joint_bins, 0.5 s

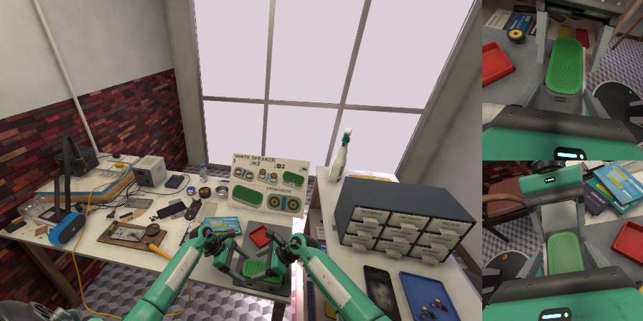R joints 46 -5 -63 52 -102 62 -69, 576 209 74, -18 66 -73, 96 26 0, 85. L joints 9 18 2 83 -115 84 -81, 563 258 44, 19 -72 -66, -97 -26 0, 86. Torso joints 778. Base. Camera 135 45 812, 76 40 -52, 46 -89 0

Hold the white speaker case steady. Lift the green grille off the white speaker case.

126 123 127 117 129 124 120 198 129 125 125 121 126 122 124 199 128 128 128 128
